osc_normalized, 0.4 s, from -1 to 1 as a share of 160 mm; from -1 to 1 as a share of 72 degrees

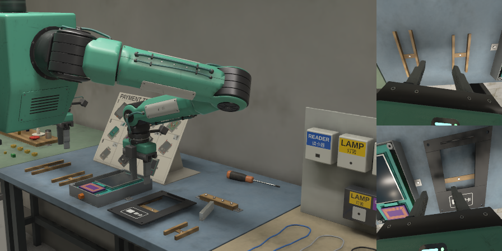R 362 -149 92, 1 0 -100, 0 -100 0, 52. L 366 287 121, 0 1 -100, -26 -97 -1, 60. Base. Camera -654 -1344 638, 70 68 -23, 70 -72 0

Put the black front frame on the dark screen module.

[-0.027, 0.004, -0.288, 0.000, 0.000, 0.000, 0.21, 0.000, 0.000, 0.000, 0.000, 0.000, 0.000, -0.09, 0.000, 0.000, 0.000]
